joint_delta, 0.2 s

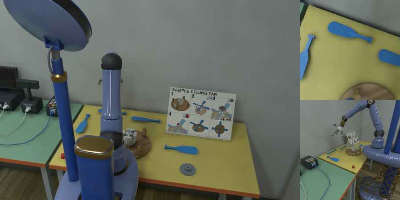R joints -9 18 8 105 -4 28 118, 592 151 278, 46 14 -87, -11 -97 -22, 142, tips 0 -82 147, 71 41 147, -71 41 147. Torso joints 595. Base. Camera -931 -302 1210, 83 11 -54, 16 -99 4

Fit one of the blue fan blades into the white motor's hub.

R410550467469527482500500t500500500i500500500m500500500 B500500500
